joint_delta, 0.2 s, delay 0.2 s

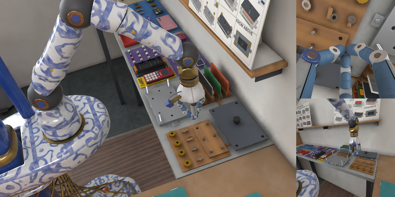R joints 24 31 1 101 -2 48 -95, 492 -190 928, 0 -2 -100, 29 96 -2, 3, tips 0 -9 146, 9 5 146, -9 5 146. Torso joints 541. Base. Camera 189 -841 1695, 18 72 -68, 91 -38 -17

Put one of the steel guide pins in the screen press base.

R438418511626495460578497t500508496i488494493m512494493
